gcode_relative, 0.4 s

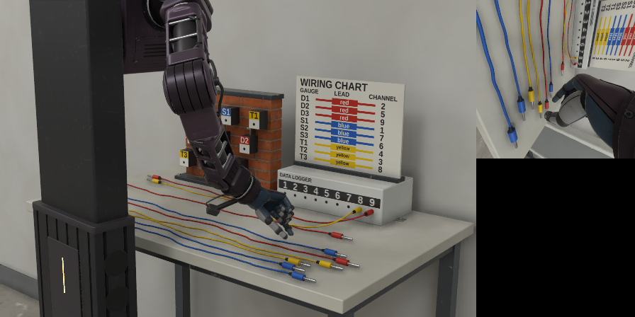R 169 -373 77, 18 -68 -71, 93 35 -10, 11, tips 13 22 104, 13 56 105, 5 36 62, -8 33 55, -18 33 50. Base. Camera -913 -1335 561, 68 70 -22, 72 -70 0

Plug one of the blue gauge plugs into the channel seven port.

G91 G1 X-7.7 Y-3.5 Z-16.3 A5.0 B-3.1 C-12.5 S12.0
